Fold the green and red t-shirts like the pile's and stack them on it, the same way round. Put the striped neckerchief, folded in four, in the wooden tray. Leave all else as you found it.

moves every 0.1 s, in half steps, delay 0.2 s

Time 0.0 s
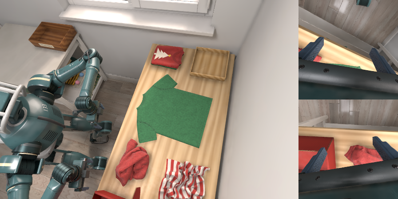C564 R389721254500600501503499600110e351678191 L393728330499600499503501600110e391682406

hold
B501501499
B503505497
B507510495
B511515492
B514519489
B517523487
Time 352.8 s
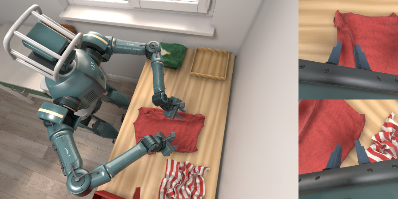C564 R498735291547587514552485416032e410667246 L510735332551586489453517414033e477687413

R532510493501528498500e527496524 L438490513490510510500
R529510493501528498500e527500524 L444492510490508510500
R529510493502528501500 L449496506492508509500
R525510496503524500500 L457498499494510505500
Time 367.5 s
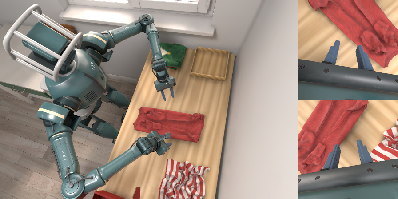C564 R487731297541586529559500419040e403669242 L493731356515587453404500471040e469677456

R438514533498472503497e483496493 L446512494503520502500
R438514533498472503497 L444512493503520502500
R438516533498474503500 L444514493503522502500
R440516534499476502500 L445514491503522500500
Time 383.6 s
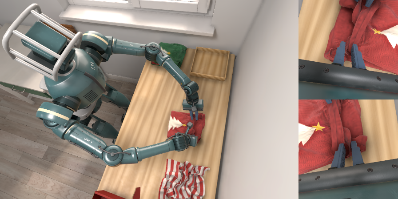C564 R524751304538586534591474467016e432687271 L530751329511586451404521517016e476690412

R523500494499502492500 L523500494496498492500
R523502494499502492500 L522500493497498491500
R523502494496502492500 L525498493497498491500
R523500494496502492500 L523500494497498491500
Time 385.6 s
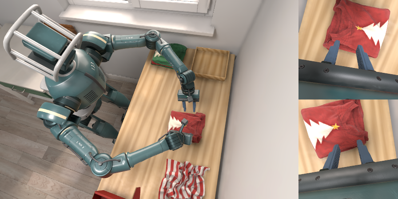C564 R512733304531588536593480469041e426675261 L520733336504588453403514518041e478680425

R450536523505496518500 L444538500505504518500
R459538520504496515500 L453538497504504515500
R471532517504496512500 L465532498505504511500
R479524512 L477522498503502507500
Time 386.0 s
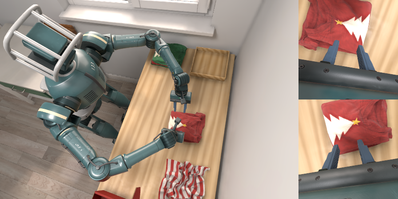C564 R500739309518590540596493471044e423676257 L507739338491590457402500521044e477682428

R490512508500500503500 L488512499
hold
hold
hold
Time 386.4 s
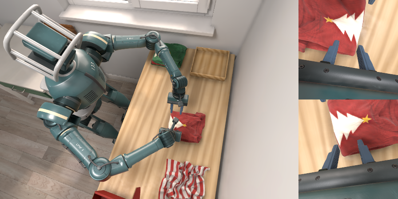C564 R497743311514590541596498472044e423679257 L503743337487590458403496522044e477684428

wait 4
R500510500 L501510498
R499522502 L501520498
R499528502502500501500 L498526499502500501500
R500526500 L498526499
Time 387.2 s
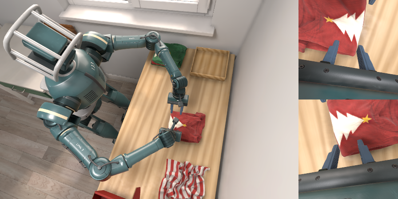C564 R497744312514590541596498472044e423679258 L503744337487590458403496522044e477685428

R500524500 L498526499
R499524502 L500524500
R499516502 L500516500
hold
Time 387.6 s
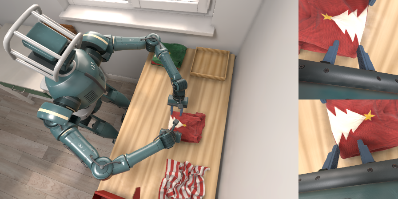C564 R496750312513590542596499472044e423682258 L503750337486590459403495522044e477687426

hold
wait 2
R500502500 L500502500
R500510500 L500510500
R500520500 L500520500
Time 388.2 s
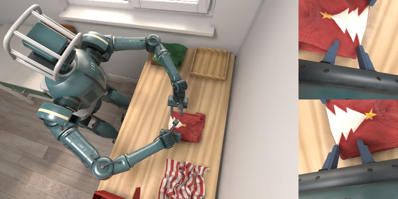C564 R496751312513590542596499472044e423683259 L503751337486590459403495522044e476688426

R500524500 L500522500499500502500
R500522500 L500522500
R500516500 L500516500
R500512500 L500512500
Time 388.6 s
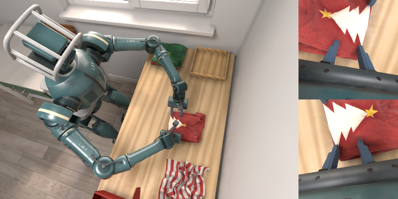C564 R496755312514590542596499472044e423685259 L503755337486590458403495522044e476690426

R500510500 L499510502
hold
R500510500 L499508502
L499510502
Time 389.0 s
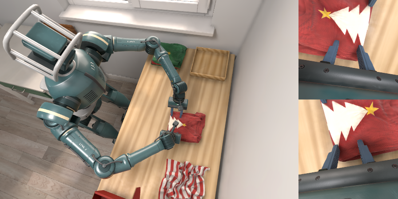C564 R496757312514590542596498472044e424686260 L503756337486590458403495522044e476691425

hold
L499510502
hold
R500510500499498502495 L499510502502500501496
L502510501
R503510500500500500495 L503510500502500501495
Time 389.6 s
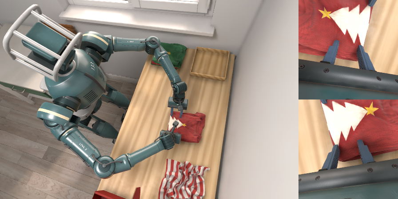C564 R496757312514590542596498472044e424687260 L503757337487590458402496522044e476691426

R504510498 L503510500
R504510498500500500496 L503512500503500502496
R507510497 L504510501
R507510497499500502495 L502510501502500501495
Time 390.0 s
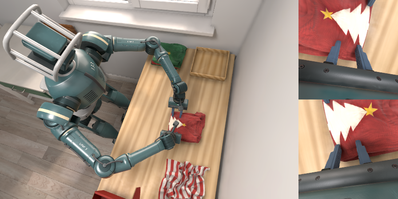C564 R497757312513589543596499473035e424687260 L503757337487590458402496522036e476691425

R505510496 L504512501
R504510498497500500495 L504512501500500503496
R505510496 L504510501
R505510496500500500496 L503510500502500501496
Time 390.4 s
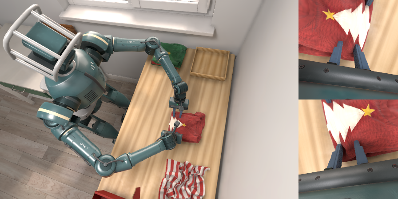C564 R498757312513590543596499473028e425687261 L504757337487590458402496521027e476692424

R507510497500500500500 L504512501
R507510497500500500495 L504512501502500501495
L504510501
R505510496497500500492 L504512501502500501492
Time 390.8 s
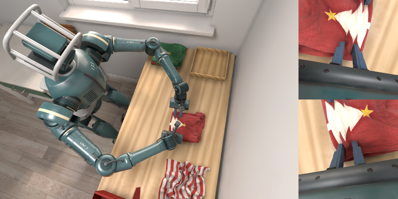C564 R499757311513590543596499473020e425687262 L505757336487590458402496522020e476692424

R508510496497500500492 L507512500502500501492
R508510496 L507510500
R505510496500500500495
L504512501
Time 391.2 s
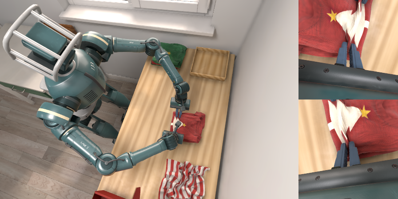C564 R500757311513590542596499473007e426687263 L506757336487590458402496522008e476692423

hold
hold
hold
hold
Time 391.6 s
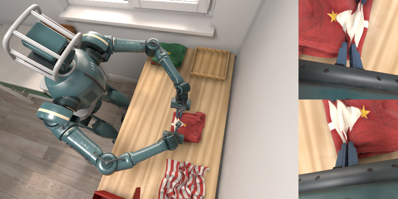C564 R500757311513590542596498473003e426688263 L507757336486590458402495522008e476692422

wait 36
L503510502
R505502496500502500500 L506500502503500500500
R511490495500502497500 L510490500502500497500
R515474496499502494500 L514474498502498494500
R518456495499502494500 L518458498502498494500
R521446495500502493500 L522448496502498494500
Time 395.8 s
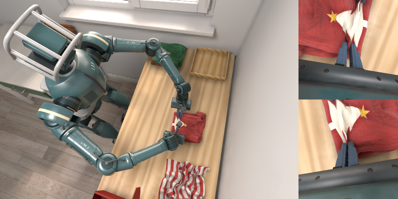C564 R502756310515589542596497472003e426687263 L508756336487590458402497522008e476691422

R523444494500504493500 L522444493501498491500
R525442496501504491500 L525442493502498490500
R528440495501504491500 L526442494502498490500
R529444493503504492500 L527444492501498491500
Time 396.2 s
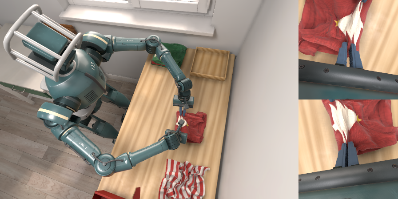C564 R506744309520589542595492470003e426682262 L512744335493591459402502520008e477685422

R529444493503504492500 L528444491501498491500
R529446493503504492500 L530444492502498490500
R530444492504506491500 L530444492502498490500
R529444493504506491500 L529444493501498491500
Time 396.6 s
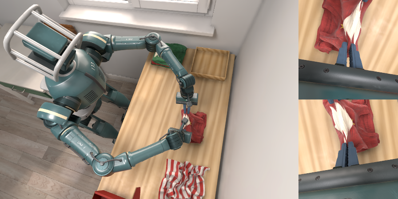C564 R512732308527587542594487467003e427678262 L518732333500592461402509519008e478679419

R527444492503506492500 L526444494502498490500
R523442494506506492500 L522442496505498489500
R520440499507506493500 L519442497507498490500
R517440500510506492500 L517442497510496490500
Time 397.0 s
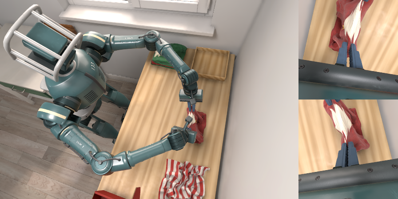C564 R518720306534584544591483463003e428673263 L524720332508592462403516518008e478672416

R514440500510506492500 L514444500510496490500
R513446499509506494500 L512448501510498490500
R509454501508506496500 L509454501508498491500
R506468502505504496500 L506466502506498495500
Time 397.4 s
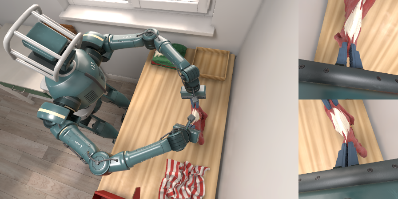C564 R522707306540578547589480458003e427670262 L528708331516594469404522517008e478664412

R504478501504502498500 L504478501505500496500
R502488501 L502490501
hold
hold
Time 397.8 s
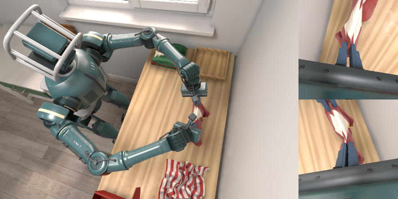C564 R523700307542576550587480455003e427668262 L529701331520594473405525517008e477660409

hold
hold
hold
hold
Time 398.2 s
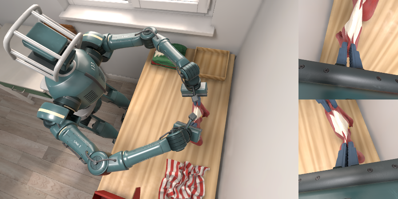C564 R523700307542576550587480455003e427667262 L529701331520594473405525517008e477659409

hold
hold
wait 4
R500500500501502498500
R494498505 L492498504
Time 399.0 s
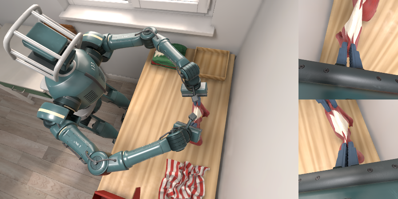C564 R523700307542576550587480455003e427667262 L529701332520594473405525517008e477659409

R483494510501502498500 L483494510501498498500
R473488518502502497500e478486475 L472492519501496496500
R464488524502504497500 L464490524502496494500
R456486528502504497500 L459488527503496495500
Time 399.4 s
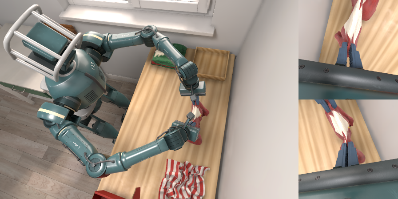C564 R520700308544575550586480454003e426667260 L526701333521594474405525517008e477659411

R452486530503504495500 L455486530503496495500
R451484529503504495500 L453486533503498492500
R451484532503504495500 L453486533503498492500
R451484532505506496500 L453486533503496495500e490478539
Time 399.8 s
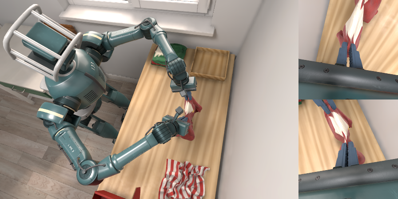C564 R511697314548572550584478451003e419664254 L518698339526593476406530514008e477656421

R452486530504506498500 L452486530503496495500
R451484529502504497500 L452488530505496493500
R451484532503504495500 L454486531505496493500
R451484532503504495500 L454486531503496495500
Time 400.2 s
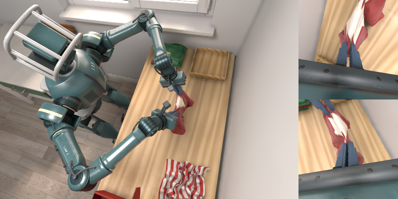C564 R500694321551570550582477447003e413662249 L508695346532592479407535513008e475652431

R452484530503504495500e480478491 L452486530503496495500
R457486526502504497500 L459488527503496495500
R464488524504504498500 L467490523503496495500
R474494516 L476494517
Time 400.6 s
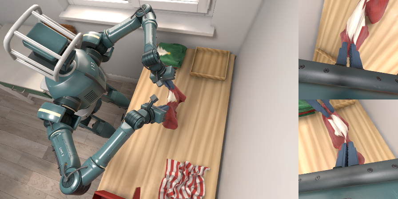C564 R490690328556567550579475444003e409658247 L498692353537591482408539511008e473649437

R483496510501502498500 L482496512501500498500
R491496506 L491498506
hold
hold
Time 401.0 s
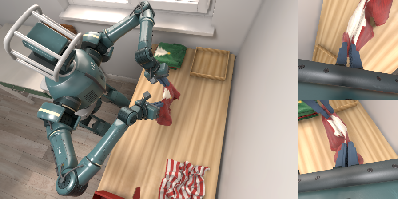C564 R485689331557566550578475443003e407656246 L493690356539591483409541510008e471648441

hold
hold
hold
hold
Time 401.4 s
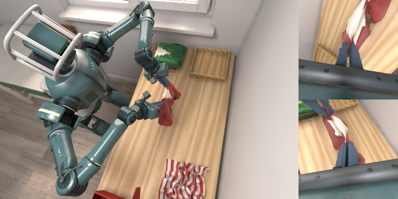C564 R485689331557566549578476443003e407656246 L493690356539591483409541510008e471648441

hold
hold
hold
hold
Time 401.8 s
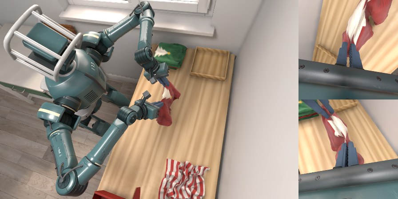C564 R485689331557566549578476443003e407656246 L493690356539591483409541510008e471648441

hold
hold
hold
hold
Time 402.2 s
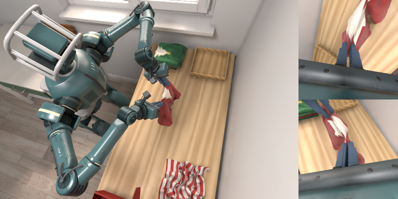C564 R485689331557566549578476443003e407656246 L493690356539591483409541510008e471648441

hold
hold
hold
hold
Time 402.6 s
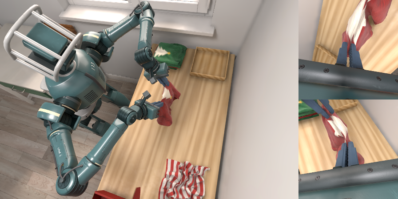C564 R485689331557566549578476443003e407656246 L493690356539591483409541510008e471648441

hold
hold
hold
hold
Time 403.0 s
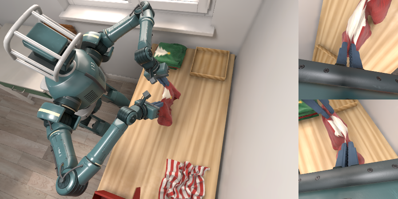C564 R485689331557566549578476443003e407656246 L493690356539591483409541510008e471648441

hold
hold
hold
hold
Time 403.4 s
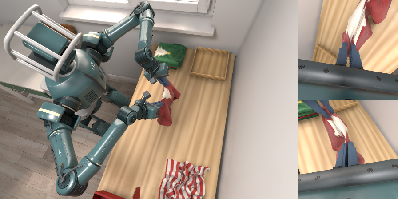C564 R485689331557566549578476443003e407656246 L493690356539591483409541510008e471648441

hold
hold
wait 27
R509500497498500499500 L509500494497500500500
R520500492496498499500 L520500489496502499500
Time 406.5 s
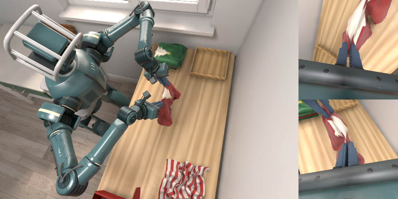C564 R485689331557566549578476443003e407656246 L493690356539591483409541510008e471648441

R532502488494498501500 L533500484493504503500
R542502485492496501500 L539502479491506503500
R550504484490496500500 L546502476489508502500
R553506483488496499500 L550504474488510504500
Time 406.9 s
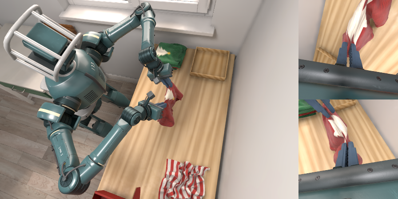C564 R490689329556567548579474444003e409656247 L498690354537590479409540510008e472649440

R551508482488496499500 L553504473488510504500
R553508481488496499500 L552506475488508504500
R553508481488496499500 L550506474488508504500
R551510479488496499500e528498527 L550506474486508502500e509514484
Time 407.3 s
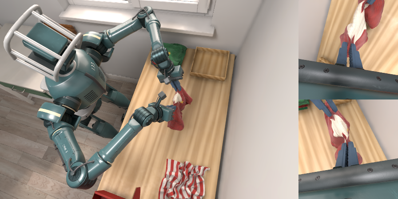C564 R501691325554571544581470450003e415657251 L509691348533589469409538513008e473653438

R553514476488496499500 L553510473487508501500
R557518471488496499500 L555514473490506500500
R556526468488498499500 L557522471490506500500
R554528467488498499500 L555526473490506500500
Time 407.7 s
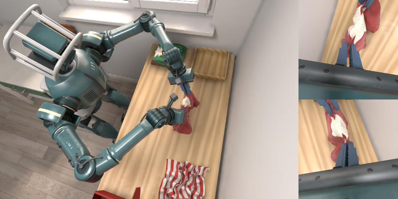C564 R512693321553575540583466455003e421657257 L520693342529587459409538515007e475657435

R543532474488496499500 L546530479490506500500
R531534480490496500500 L534532482490506500500
R515540489493498500500 L516540491493504500500
R502546497496500499500 L501546498496502499500
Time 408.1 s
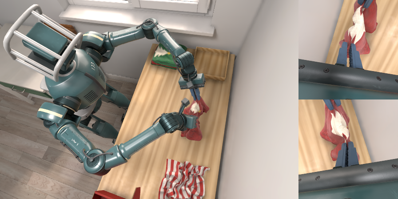C564 R523699314552578535584462460003e427661263 L530699337526584452409538516007e477663428

R492554501 L491554503
R485558504 L485558504
R478554507499498502500 L478554507499500502500
R470548508500498503500 L472548509499500504500
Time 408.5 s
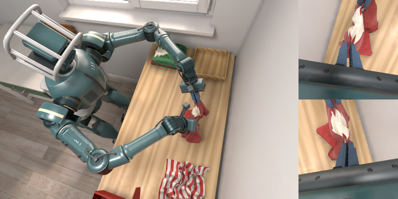C564 R523710314552579533584461462003e428665263 L530710336525582449409538517007e478669428

R463542511500498503500 L462544513502500504500
R459542513502498504500 L458542512502502504500
R459542513501500506500e488502486 L459542513501502506500
R462544513501498506500 L462546513501502506500e494514523
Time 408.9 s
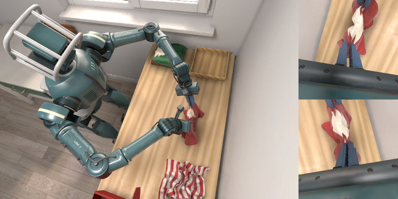C564 R516720316550580534585463463003e425669260 L524720338524583450408536517007e477673433

R464544509501498506500 L463546511503502507500e495506518
R464546509503498507500 L464544509503502507500
R466550510503498507500 L466550510503500507500
R469548510501498506500 L470548511503502507500
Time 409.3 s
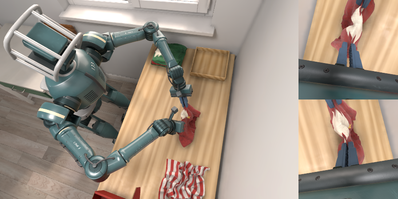C564 R508730318546581535587467463003e423670257 L515729341519585450407532519007e476676438

R469550510501498508500 L470550511503502509500
R472550509503498509500 L470550508503502509500
R473552508502496511500 L473550508503502509500
R473550508502496511500 L474550509503502509500
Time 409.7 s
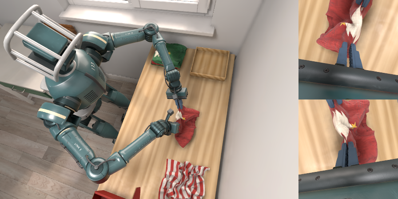C564 R501740321541583537589472463003e422674256 L509740343514587452406526520007e475680440

R477546508503498509500 L478546507503502509500
R483538507503498509500 L482540505503502509500
R488528504501498508500 L488528504503502509495
R492520501501498506500 L491520503503502507500
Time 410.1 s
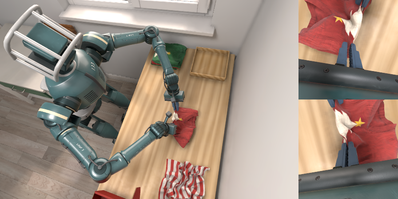C564 R496750322534585540591480465003e422679257 L504750345507588454404519522007e475685440

R496510502500498503500
R499502502
hold
hold
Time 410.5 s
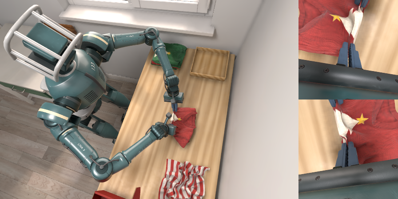C564 R495754323531586541592483466003e422682257 L502754345504589455404516523005e474687439

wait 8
R494490501 L493492503
R488478504 L485480504
R479462505 L479464505
R475452507 L475452507
